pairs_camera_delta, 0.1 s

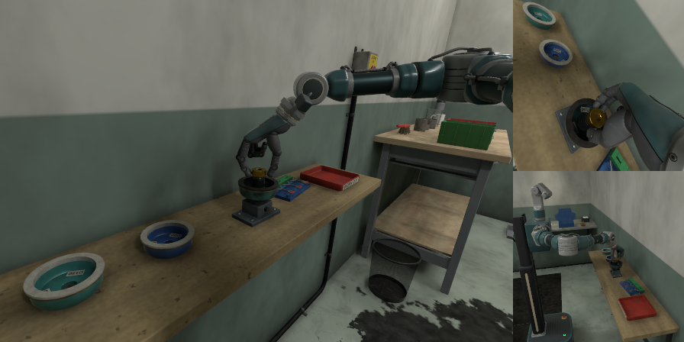R 7 0 642, -3 95 31, -99 -6 8, 37, tips 15 21 124, 24 73 125, 6 72 125, -10 40 66, -22 39 59. Base. Camera 1165, 5 -95 -31

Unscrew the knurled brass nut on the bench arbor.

position x=+0 y=+0 z=+0 rotation rx=-0.6 ry=+17.5 rz=+6.0 thumb thumb_x=-1 thumb_y=+0 thumb_z=+0 index index_x=+0 index_y=+0 index_z=+0 middle middle_x=+0 middle_y=+0 middle_z=+0 ring ring_x=+0 ring_y=+0 ring_z=+0 little little_x=+0 little_y=+0 little_z=-1 | base forward=+0 left=+0 turn_left=+0.0
